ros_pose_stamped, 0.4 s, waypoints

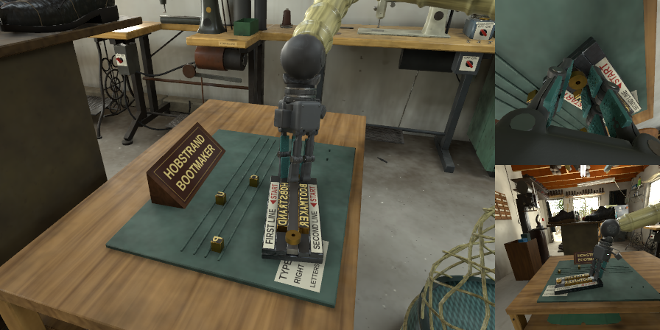R 644 106 57, -3 29 -96, -64 73 24, 24. Base. Camera 585 729 432, 22 -84 -50, -97 -25 0
pose: {position: {x: 0.6436, y: 0.1057, z: 0.0569}, orientation: {x: -0.339, y: 0.929, z: 0.144, w: 0.036}}
gripper: {position: 0.0240}
base: {forward: 0.0000, left: 0.0000, turn_left: 0.000}

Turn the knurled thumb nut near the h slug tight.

pose: {position: {x: 0.6427, y: 0.1037, z: 0.0576}, orientation: {x: 0.085, y: 0.985, z: 0.145, w: -0.031}}
gripper: {position: 0.0140}
